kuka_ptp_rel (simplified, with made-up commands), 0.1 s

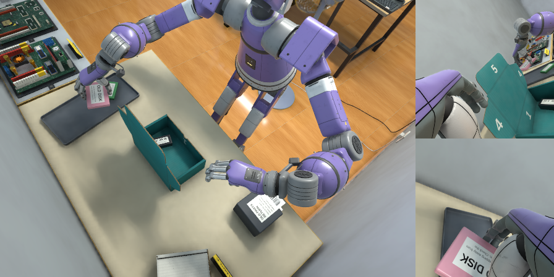R joints 61 41 -24 105 23 -98 51, 559 -313 126, 1 0 -100, 87 -50 1, 73, tips 15 4 125, 21 92 126, 4 92 125, -13 92 122. L joints 64 60 -19 93 116 -71 -49, 516 255 250, 20 -42 -88, -38 80 -47, 61, tips 15 -9 124, 21 -85 126, 4 -85 125, -13 -85 122. Torso joints 453. Base. Camera 799 361 960, -42 -27 -87, -68 73 10

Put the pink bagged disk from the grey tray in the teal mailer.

R: PTP_REL {A1 -1.75, A2 0.41, A3 0.19, A4 4.31, A5 1.60, A6 -0.53, A7 -0.63}
R: GRIP(58.5)
L: PTP_REL {A1 0.04, A2 -0.02, A3 -0.03, A4 0.04, A5 -0.05, A6 0.02, A7 0.06}
L: GRIP(60.9)
